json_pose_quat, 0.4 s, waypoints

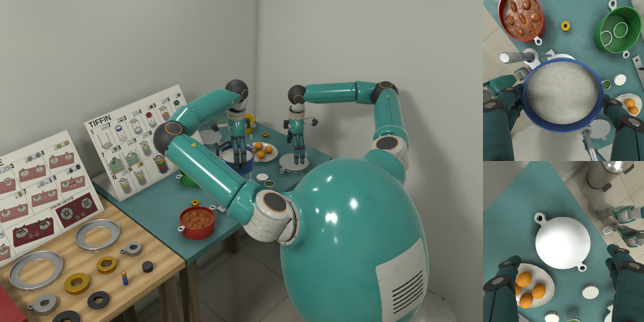R 495 -254 934, 0 -1 -100, -90 43 0, 126, tips 0 -75 146, 12 74 147, -12 74 147. L 447 51 1059, 2 -1 -100, 90 -44 2, 109, tips 0 63 147, 12 -63 147, -12 -63 147. Base. Camera -633 823 1945, 66 -49 -57, -59 -81 0
{"right": {"position": [0.495, -0.254, 0.934], "rotation": [0.003, 0.532, -0.847, 0.002], "gripper": 0.126, "thumb": [0.000, -0.075, 0.146], "index": [0.012, 0.074, 0.147], "middle": [-0.012, 0.074, 0.147]}, "left": {"position": [0.447, 0.051, 1.059], "rotation": [0.010, 0.847, 0.531, 0.004], "gripper": 0.109, "thumb": [0.000, 0.063, 0.147], "index": [0.012, -0.063, 0.147], "middle": [-0.012, -0.063, 0.147]}, "base": [0.000, 0.000, 0.000]}

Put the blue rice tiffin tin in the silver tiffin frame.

{"right": {"position": [0.495, -0.254, 0.935], "rotation": [0.003, 0.526, -0.851, 0.003]}, "left": {"position": [0.447, 0.051, 0.980], "rotation": [0.011, 0.848, 0.531, 0.004], "gripper": 0.094, "thumb": [0.000, 0.041, 0.148], "index": [0.012, -0.046, 0.149], "middle": [-0.012, -0.045, 0.150]}}
